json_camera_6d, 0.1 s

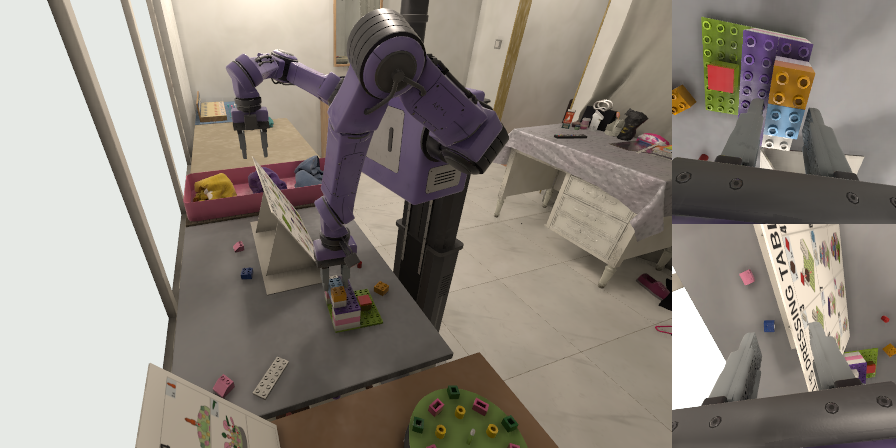R -234 -206 948, 0 85 53, 97 -12 21, 47. L -2 147 823, 0 85 52, -97 13 -20, 39. Base. Camera 667, 0 -85 -53
{"right": {"position": [-0.234, -0.206, 0.948], "rotation": [-0.240, -0.511, 0.825, 0.971, -0.124, 0.206], "gripper": 0.047}, "left": {"position": [-0.002, 0.147, 0.823], "rotation": [0.240, 0.508, -0.827, -0.971, 0.129, -0.203], "gripper": 0.039}, "base": [0.000, 0.000, 0.000]}

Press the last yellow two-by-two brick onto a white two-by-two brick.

{"right": {"position": [-0.234, -0.205, 0.948], "rotation": [-0.240, -0.510, 0.826, 0.971, -0.124, 0.205], "gripper": 0.047}, "left": {"position": [-0.002, 0.140, 0.819], "rotation": [0.240, 0.509, -0.827, -0.971, 0.129, -0.202], "gripper": 0.045}, "base": [0.000, 0.000, 0.000]}
